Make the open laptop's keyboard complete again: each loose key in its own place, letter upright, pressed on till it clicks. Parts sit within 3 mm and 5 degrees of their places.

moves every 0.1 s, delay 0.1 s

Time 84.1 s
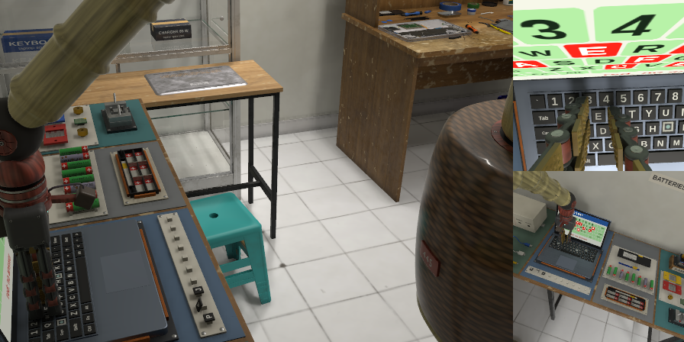C528 R419644422499600501468499595025e503509429

hold
hold
hold
hold
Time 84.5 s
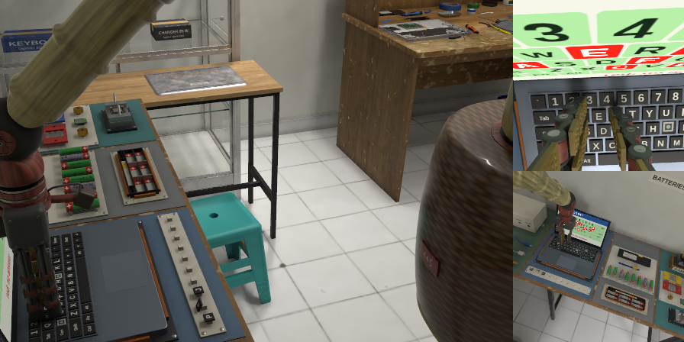C528 R419644422499600501468499595020e503509429

hold
hold
R501497501
R501496501500500500484
hold
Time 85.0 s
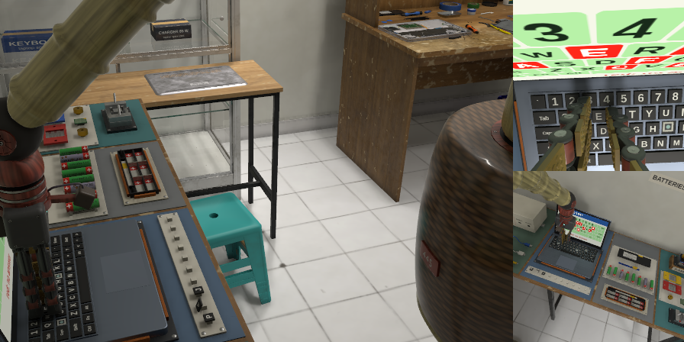C528 R419644422499600501468499595016e503509429

hold
hold
hold
hold
